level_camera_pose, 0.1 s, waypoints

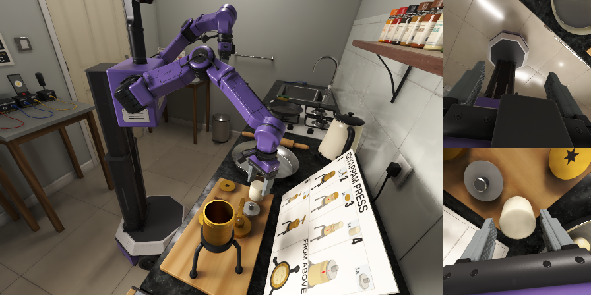R 159 473 532, 0 100 0, -52 0 85, 66. L 16 186 964, 0 100 0, 10 0 -99, 94. Camera 542, 3 52 85, 100 -6 0
R540618383500600500448500585066 L504546491500600500510500401094

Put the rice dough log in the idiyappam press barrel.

R540618383500600500448500585049
